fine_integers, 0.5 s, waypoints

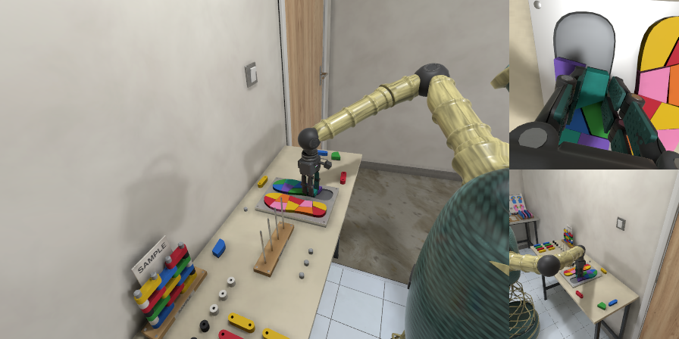R 626 -311 52, -1 -1 -100, 6 100 -1, 33. Base. Camera 209 487 730, 57 -63 -53, -79 -61 -12
62629,-31122,5177,-866,-31263,109,3321,0,0,0

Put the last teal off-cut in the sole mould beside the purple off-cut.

62597,-30981,4938,-869,-31276,100,4433,0,3,-6
